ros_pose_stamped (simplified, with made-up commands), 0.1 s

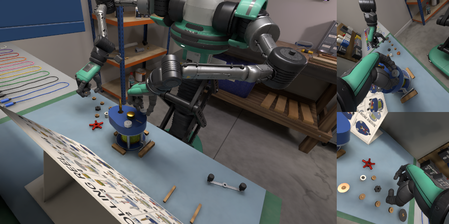R 492 -234 93, 1 0 -100, 100 -1 1, 19, tips 17 24 106, 17 71 107, 7 43 74, -10 40 66, -21 39 59. L 478 51 156, -1 -2 -100, 14 99 -2, 26, tips 15 -26 124, 24 -67 126, 6 -67 125, -10 -40 65, -22 -41 58. Base. Camera 857 358 525, -70 -38 -60, -56 82 12
right_pose: {position: {x: 0.4920, y: -0.2337, z: 0.0933}, orientation: {x: 0.710, y: 0.705, z: 0.001, w: 0.004}}
right_gripper: {position: 0.0185}
right_thumb: {thumb_x: 0.0171, thumb_y: 0.0236, thumb_z: 0.1063}
right_index: {index_x: 0.0170, index_y: 0.0708, index_z: 0.1074}
right_middle: {middle_x: 0.0067, middle_y: 0.0435, middle_z: 0.0740}
right_ring: {ring_x: -0.0098, ring_y: 0.0402, ring_z: 0.0662}
right_little: {little_x: -0.0210, little_y: 0.0391, little_z: 0.0594}
left_pose: {position: {x: 0.4779, y: 0.0506, z: 0.1561}, orientation: {x: -0.070, y: -0.998, z: 0.011, w: 0.002}}
left_gripper: {position: 0.0263}
left_thumb: {thumb_x: 0.0151, thumb_y: -0.0259, thumb_z: 0.1245}
left_index: {index_x: 0.0235, index_y: -0.0672, index_z: 0.1255}
left_middle: {middle_x: 0.0058, middle_y: -0.0671, middle_z: 0.1254}
left_ring: {ring_x: -0.0101, ring_y: -0.0399, ring_z: 0.0655}
left_little: {little_x: -0.0220, little_y: -0.0406, little_z: 0.0578}
base: {forward: 0.0000, left: 0.0000, turn_left: 0.000}

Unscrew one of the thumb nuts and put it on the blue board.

right_pose: {position: {x: 0.4923, y: -0.2341, z: 0.0933}, orientation: {x: 0.710, y: 0.705, z: 0.001, w: 0.004}}
right_gripper: {position: 0.0184}
right_thumb: {thumb_x: 0.0171, thumb_y: 0.0242, thumb_z: 0.1070}
right_index: {index_x: 0.0170, index_y: 0.0705, index_z: 0.1078}
right_middle: {middle_x: 0.0067, middle_y: 0.0435, middle_z: 0.0741}
right_ring: {ring_x: -0.0098, ring_y: 0.0399, ring_z: 0.0659}
right_little: {little_x: -0.0210, little_y: 0.0387, little_z: 0.0597}
left_pose: {position: {x: 0.4778, y: 0.0501, z: 0.1531}, orientation: {x: -0.320, y: -0.947, z: 0.010, w: 0.009}}
left_gripper: {position: 0.0258}
left_thumb: {thumb_x: 0.0152, thumb_y: -0.0265, thumb_z: 0.1242}
left_index: {index_x: 0.0235, index_y: -0.0669, index_z: 0.1255}
left_middle: {middle_x: 0.0058, middle_y: -0.0669, middle_z: 0.1249}
left_ring: {ring_x: -0.0101, ring_y: -0.0399, ring_z: 0.0651}
left_little: {little_x: -0.0217, little_y: -0.0406, little_z: 0.0573}
base: {forward: 0.0000, left: 0.0001, turn_left: 0.000}
